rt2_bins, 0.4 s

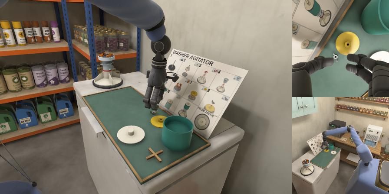R 852 -377 71, -1 1 -100, -82 -57 0, 32, tips 0 -28 159, 15 26 160, -15 26 160. Base. Camera 462 -924 453, 47 76 -46, 86 -51 4

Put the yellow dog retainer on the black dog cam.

0 131 97 109 128 127 129 201 128 128 128 128 128 128 128 128 128 128 128 128
